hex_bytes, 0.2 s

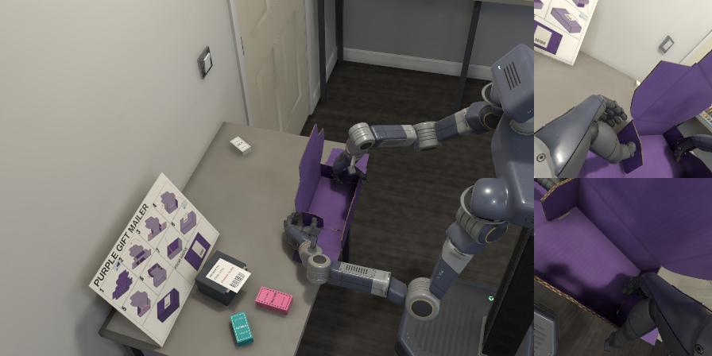R 153 1474 1309, 38 92 2, -87 35 33, 86, tips 14 -10 123, 20 89 126, 6 92 125, -14 88 122, -28 91 108. L -16 1454 1139, 35 31 89, 93 -2 -36, 43, tips 15 -17 124, 21 -75 126, 4 -75 125, -12 -76 122, -27 -78 109. Base. Camera 2377, -7 74 67, 100 9 0

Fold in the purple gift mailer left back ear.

8008008008008008001CF80080080080080080080080080080080080080080080081E80C8577EC83F824A6680080080080081180080080E80080080E800800812800800800800
